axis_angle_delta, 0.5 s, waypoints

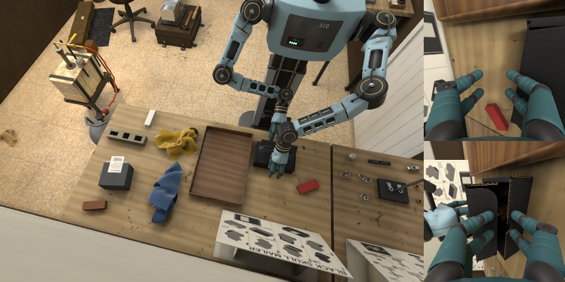R 415 -16 85, 86 2 -51, -51 -1 -86, 28, tips 19 -8 129, 19 36 131, -19 36 131, -19 -8 129. L 564 1 72, 42 1 -91, -91 -2 -42, 37, tips 19 27 131, 19 -26 131, -19 -27 131, -19 27 131. Base. Camera 969 -183 1054, -44 -12 -89, -24 97 -1

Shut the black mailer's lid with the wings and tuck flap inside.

right position: -0.4 0.0 -1.7; rotation: 0.12 0.45 -0.89 0.1; gripper: 2.8; thumb: 0.0 0.0 0.0; index: 0.0 0.0 0.0; middle: 0.0 0.0 0.0; ring: 0.0 -0.1 0.1
left position: -0.5 0.0 0.3; rotation: 0.00 -1.00 0.00 12.9; gripper: 4.0; thumb: 0.0 0.2 0.0; index: 0.0 0.0 0.0; middle: 0.0 0.0 0.0; ring: 0.0 0.7 0.1
base: 0.0 0.0 0.0
